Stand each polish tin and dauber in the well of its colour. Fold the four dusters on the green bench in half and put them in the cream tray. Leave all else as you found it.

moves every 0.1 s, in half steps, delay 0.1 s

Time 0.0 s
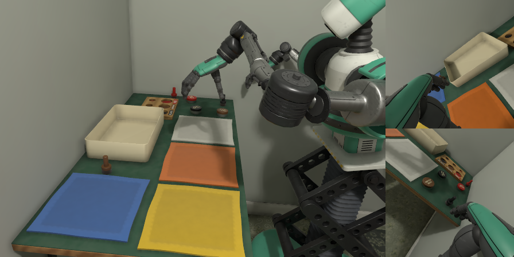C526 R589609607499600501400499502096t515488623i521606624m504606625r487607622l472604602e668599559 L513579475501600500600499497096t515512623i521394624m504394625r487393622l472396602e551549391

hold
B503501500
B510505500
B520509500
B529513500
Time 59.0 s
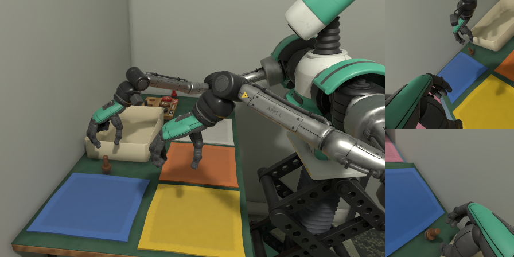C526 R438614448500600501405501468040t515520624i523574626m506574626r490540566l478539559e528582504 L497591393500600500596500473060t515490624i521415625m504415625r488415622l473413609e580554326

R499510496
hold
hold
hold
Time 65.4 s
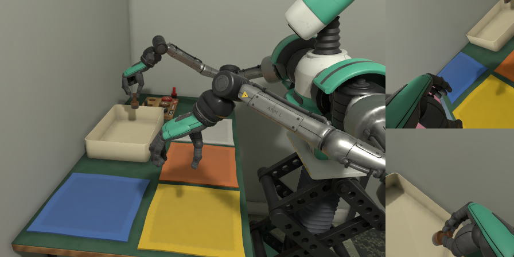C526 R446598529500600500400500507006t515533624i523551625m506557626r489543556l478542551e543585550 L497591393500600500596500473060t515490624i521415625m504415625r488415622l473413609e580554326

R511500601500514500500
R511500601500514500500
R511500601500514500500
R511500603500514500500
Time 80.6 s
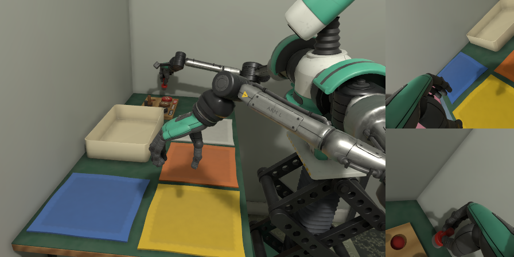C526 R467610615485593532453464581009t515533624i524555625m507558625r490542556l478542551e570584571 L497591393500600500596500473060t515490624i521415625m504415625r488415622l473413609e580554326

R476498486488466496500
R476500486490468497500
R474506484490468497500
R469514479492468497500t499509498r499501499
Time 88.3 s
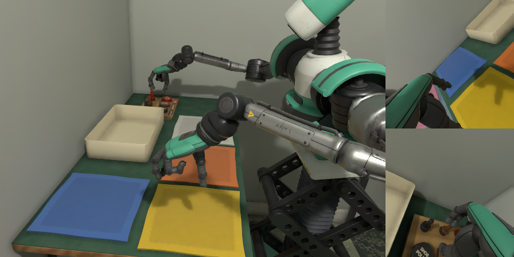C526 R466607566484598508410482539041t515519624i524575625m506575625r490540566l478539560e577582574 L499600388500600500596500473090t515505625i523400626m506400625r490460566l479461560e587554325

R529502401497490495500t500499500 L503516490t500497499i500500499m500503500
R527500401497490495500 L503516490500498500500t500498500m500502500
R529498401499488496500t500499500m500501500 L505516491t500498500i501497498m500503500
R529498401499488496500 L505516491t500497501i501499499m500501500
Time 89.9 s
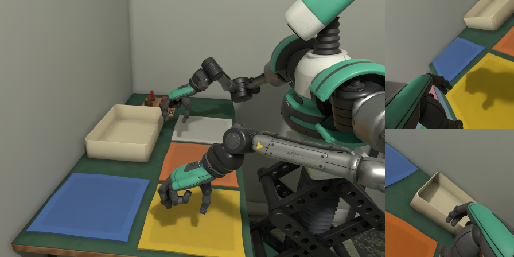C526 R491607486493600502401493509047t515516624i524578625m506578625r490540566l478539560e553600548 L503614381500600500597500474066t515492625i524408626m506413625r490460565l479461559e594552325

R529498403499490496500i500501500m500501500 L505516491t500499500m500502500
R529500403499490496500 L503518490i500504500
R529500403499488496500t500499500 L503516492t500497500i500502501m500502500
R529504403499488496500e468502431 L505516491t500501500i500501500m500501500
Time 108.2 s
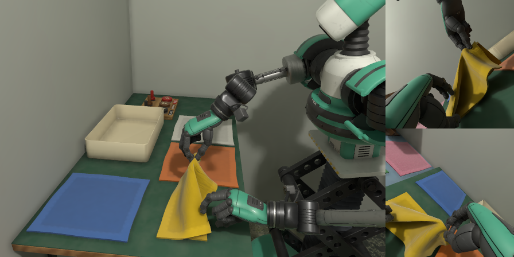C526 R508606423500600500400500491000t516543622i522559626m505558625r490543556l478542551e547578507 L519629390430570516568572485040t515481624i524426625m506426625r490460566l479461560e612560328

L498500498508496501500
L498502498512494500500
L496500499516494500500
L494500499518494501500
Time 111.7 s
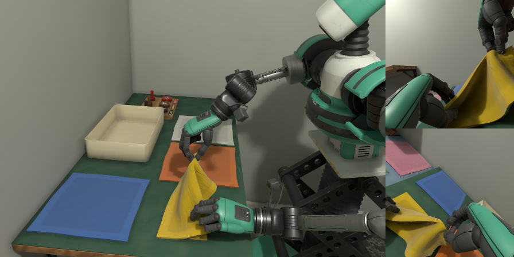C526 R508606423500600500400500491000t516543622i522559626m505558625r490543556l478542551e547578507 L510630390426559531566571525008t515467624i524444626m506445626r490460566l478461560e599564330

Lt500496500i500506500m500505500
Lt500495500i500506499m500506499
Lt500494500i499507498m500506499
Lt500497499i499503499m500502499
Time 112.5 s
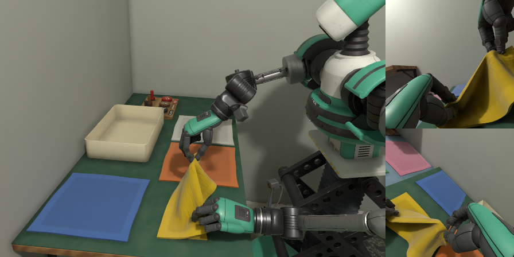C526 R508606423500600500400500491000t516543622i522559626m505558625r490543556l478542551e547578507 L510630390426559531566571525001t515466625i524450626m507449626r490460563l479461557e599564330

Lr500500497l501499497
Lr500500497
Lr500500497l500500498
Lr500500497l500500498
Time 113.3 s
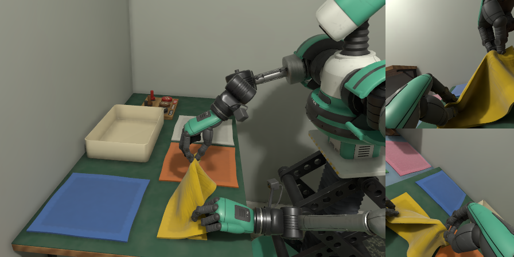C526 R508606423500600500400500491000t516543622i522559626m505558625r490543556l478542551e547578507 L510630390426559531566571525001t515466625i525451625m508449626r490460557l479460552e599564330

Lr500498499l500499499
hold
hold
Lr500498499l500499500
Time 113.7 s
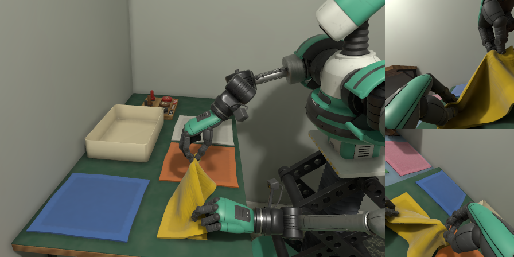C526 R508606423500600500400500491000t516543622i522559626m505558625r490543556l478542551e547578507 L510630390426559531566571525001t515466625i525451625m508449626r490458556l478459551e599564330

hold
hold
hold
hold
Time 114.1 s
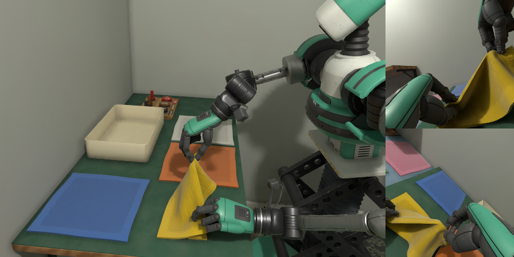C526 R508606423500600500400500491000t516543622i522559626m505558625r490543556l478542551e547578507 L510630390426559531566571525001t515466625i525451625m508449626r490457556l478458551e599564330

hold
hold
hold
L498496500498502498500
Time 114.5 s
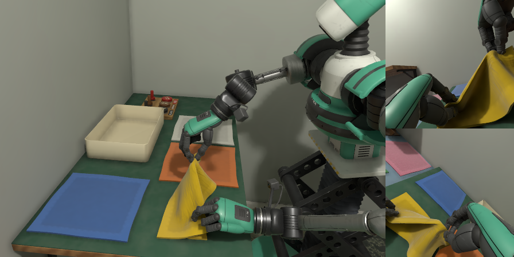C526 R508606423500600500400500491000t516543622i522559626m505558625r490543556l478542551e547578507 L510630390426559531566570525001t515466625i525451625m508449626r490457556l478458551e599564330

L498494498497502495500
R500498500 L497488495495504493500
R500496500 L497484493494508489500
L495480491492510487500
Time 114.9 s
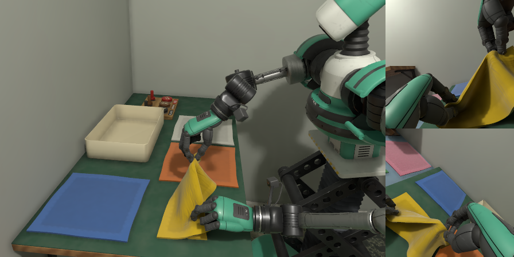C526 R508606423500600500400500491000t516543622i522559626m505558625r490543556l478542551e547578507 L509628389430564531571568520001t515466625i525451625m508449626r490457556l478458551e604562329

R502496500 L496478489490512484500
R502496500 L495476491490512484500
L495476491490512482500
R500496500 L493476491490512482500
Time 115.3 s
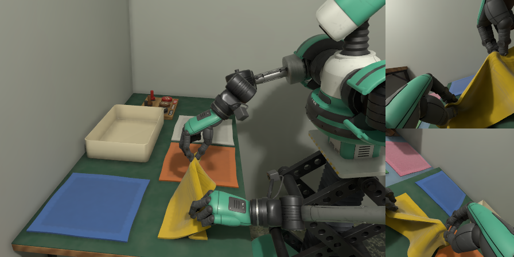C526 R508605423500600500400500491000t516543622i522559626m505558625r490543556l478542551e547578507 L509624387440574532579560510001t515466625i525451625m508449626r490457556l478458551e612559328

L493476491490512484500
R500496500 L493476491490510484500
L495478491490510482500
R500496502 L495480491490512482500
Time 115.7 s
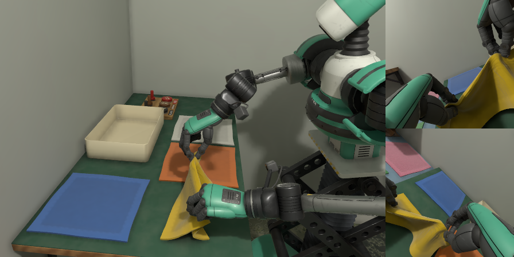C526 R508605423500600500400500491000t516543622i522559626m505558625r490543556l478542551e547578507 L508620385452582531586550500001t515466625i525452625m508449626r490457556l478458551e616557328

R500496502 L493480493490512484500
R500496500 L493480493490512484500
R500496500 L493480495490512482500
Re500500500 L493480495490512482500e482474501
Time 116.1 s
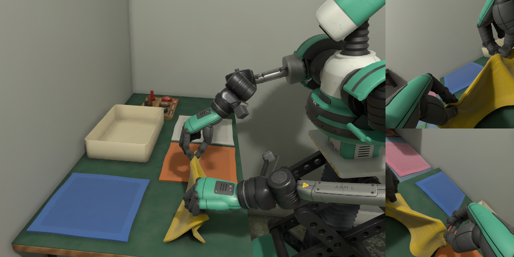C526 R508604423500600500400500491000t516543622i522559626m505558625r490543556l478542551e547577507 L507616384465589529591540489001t515466625i525452625m508450626r490457556l478458551e615554328

R502496500 L490480497490512484500
L492482497490512484500
R500496500 L490482497490512484500
L492482497490512482500
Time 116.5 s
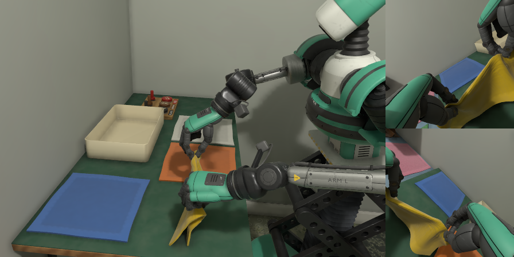C526 R508604423500600500400500491000t516543622i522559626m505558625r490543556l478542551e547577507 L506613383477594526594528480000t515466625i525452625m508450626r490457556l478458551e612551328

R500496500 L492482497490512482500
L492482497490512482500
R500496502 L492482497490512482500
R500496502 L492482497488512484500
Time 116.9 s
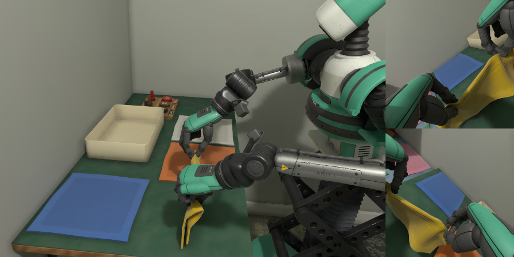C526 R508603423500600500400500491000t516543622i522559626m505558625r490543556l478542551e547577507 L504609382491597521594515470000t515466625i525452625m508450625r490457556l478458551e607555328

R500496502 L492484497490512484500
L492486497490510484500
R502496502 L495488495492508487500
L496490497495506491500
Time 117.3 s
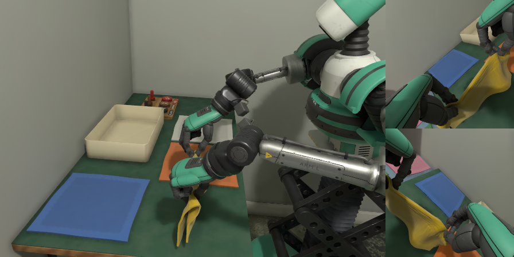C526 R508603423500600500400500491000t516543622i522559626m505557625r490543556l478542551e547577507 L503607381503599515593503462000t516466625i525452625m508450625r490457556l478458551e601559329

R500498502 L498494498497504495500
L498496498
hold
hold
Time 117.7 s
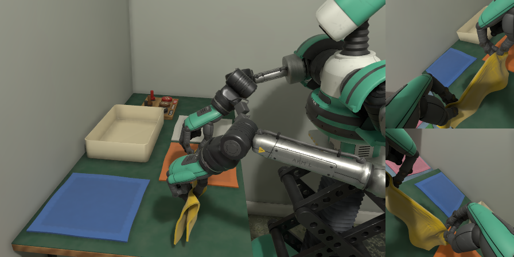C526 R508603423500600499400500491000t516543622i522559626m505557625r490543556l478542551e547577507 L503606381506599514592500461000t516466625i525451625m508450625r490457556l478458551e599560330

hold
L500500498
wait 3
R501494506 L500496502
R500490512 L501490510
R500484524 L500484526
R500482538e494482538 L502482543
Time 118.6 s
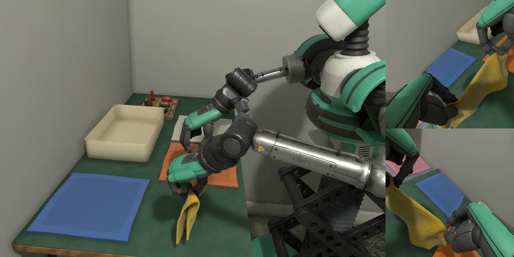C526 R508601424500600500400500491000t516543622i522559626m505557625r490543556l478542551e547577508 L503605383505599513592500461000t516466625i525451625m508450625r490457556l478458551e598560330

R502486555e494476556 L502488557
R502492565e500484567 L502494565
R504498569 L504498571
R504496569 L504496571
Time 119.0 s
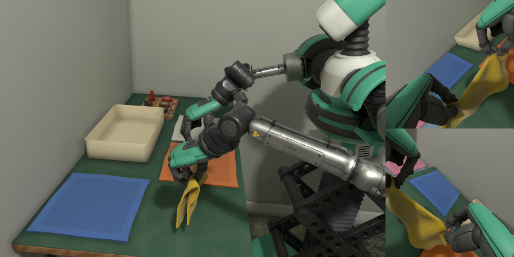C526 R508599435499600499400499491000t516543622i522559626m505557624r490543556l478542551e547574521 L503603394505599513592500461000t516466625i525452625m508450625r490457556l478458551e593564332

R506498570 L504498569
R504496569 L502496569
R504498571500500498500 L502496569
R504496571 L502498569
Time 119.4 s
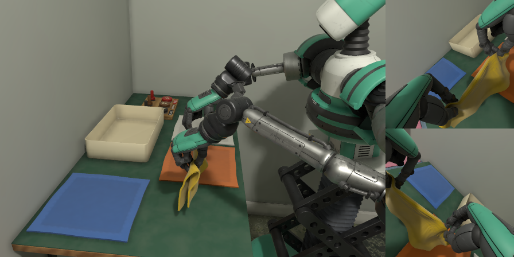C526 R509599450499600499400499491000t516543622i522559626m505557624r490543556l478542551e550576534 L504602409505599513592500461000t516466625i525452625m508450625r490457556l478458551e584569336

R504498569e525498562 L504498569
R504496569e527494563 L504496571
R504496569 L502496569e453512533
R504498569 L502498569
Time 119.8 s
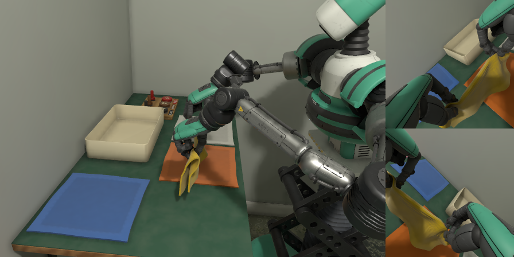C526 R509598464500600499400500491000t516543622i522559626m505557624r490543556l478542551e556575547 L504602423505599513592500461000t516466625i525452625m508450625r490457556l478458551e575573342

R504498569 L502496569
R504498571 L504496569
R504496571 L504498569
R504496571 L504498569
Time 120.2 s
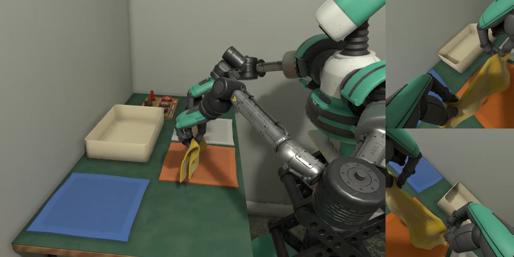C526 R510598478499600500400499491000t516543622i522559626m505557624r490543556l478542551e564575559 L504601437505599513592500461000t516466625i525452625m508450625r490457556l478458551e565575351

R506496570500500498500 L502496569
R504496569 L502496567
R505498563 L503498563
R502498553 L502498553e472498538
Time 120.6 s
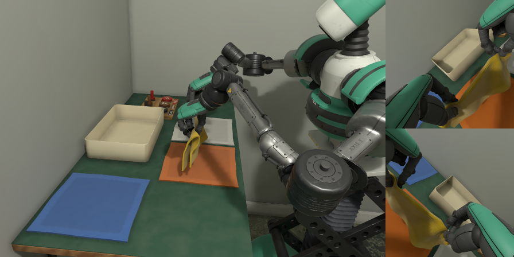C526 R511597492500600500400500491000t516543622i522559626m505557624r490543556l478542551e574573569 L505601451505599513592500461000t516466625i525452625m508450625r490457556l478458551e557577361

R503498537 L503498537
R503498523 L501498522502500498500
R501498510 L501500508
hold
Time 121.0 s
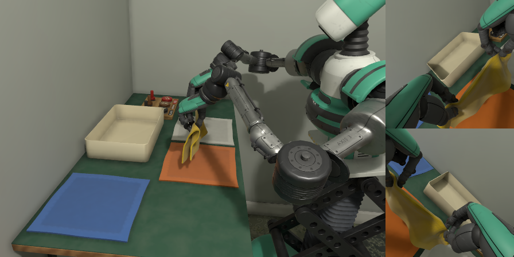C526 R511597499500600500400500491000t516543622i522559626m505557624r490543556l478542551e578572572 L505601459506599513592500461000t516466625i525452625m508450625r490457556l478458551e554577365

hold
hold
hold
hold
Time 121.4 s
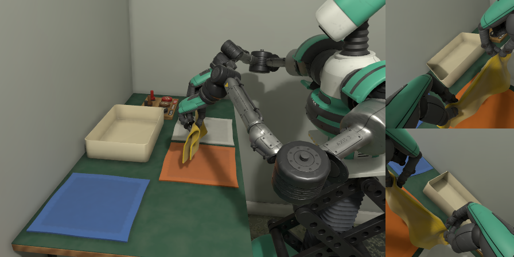C526 R511597499500600500400500491000t516543622i522559626m505557624r490543556l478542551e578572572 L505601459506599514592500461000t516466625i525452625m508450625r490457556l478458551e555577365

hold
B502498500
B507492500
B516482500
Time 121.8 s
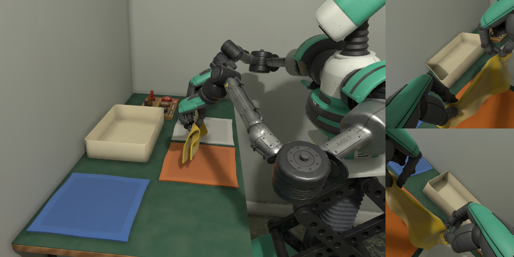C526 R510596500500600500400500491000t516543622i522559626m505557624r490543556l478542551e577572573 L505600459506599514592500461000t516466625i525452625m508450625r490457556l478458551e554577366

L497502506498500500500 B525473499
B531466499
B534462498
B534462499
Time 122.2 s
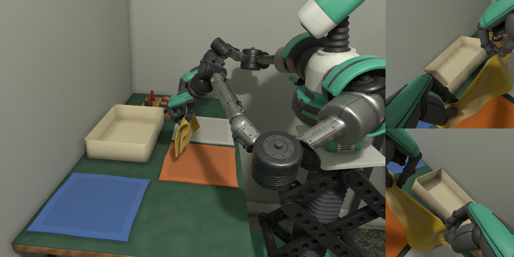C526 R498597514500600500400500491000t516543622i522559626m505557624r490543556l478542551e566572586 L493601473506599513592500460000t516466625i525452625m508450625r490457556l478458551e542577380

L502496498 B532466499
B526472500
B518480499
B508490500
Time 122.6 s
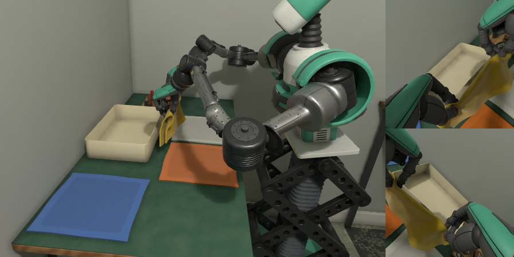C526 R487597527500600499400500491000t516543622i522559626m505557624r490543556l478542551e556572599 L481601486506599513592499460000t516466625i525452625m508450625r490457556l478458551e531577392

hold
hold
hold
hold
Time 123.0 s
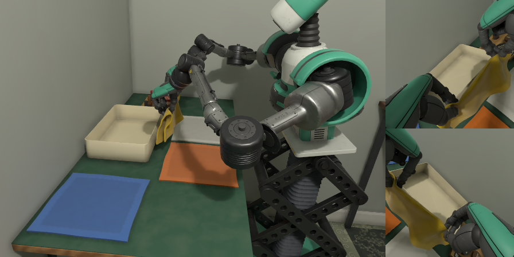C526 R488596526500600500400500491000t516543622i522559626m505557624r490543556l478542551e555572599 L482600486506599513592500460000t516466625i525452625m508450625r490457556l478458551e531577393

hold
hold
hold
hold
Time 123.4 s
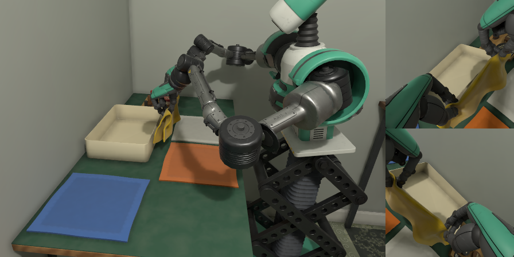C526 R488597527500600500400500491000t516543622i522559626m505557624r490543556l478542551e555572599 L482600486506599513592500460000t516466625i525452625m508450625r490457556l478458551e530577393

hold
hold
hold
hold
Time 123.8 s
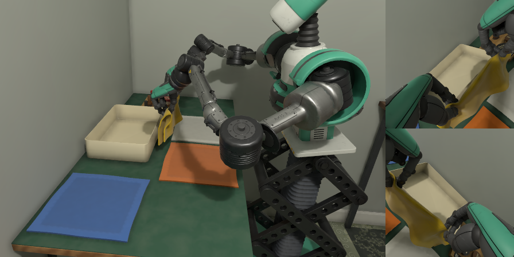C526 R488597527500600500400500491000t516543622i522559626m505557624r490543556l478542551e555572599 L482600486506599513592500460000t516466625i525452625m508450625r490457556l478458551e530577393

hold
hold
hold
hold
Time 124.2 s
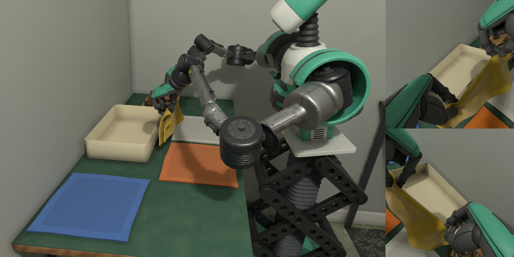C526 R488597527500600500400500491000t516543622i522559626m505557624r490543556l478542551e555572599 L482600486506599513592500460000t516466625i525452625m508450625r490457556l478458551e530577393

hold
hold
hold
hold
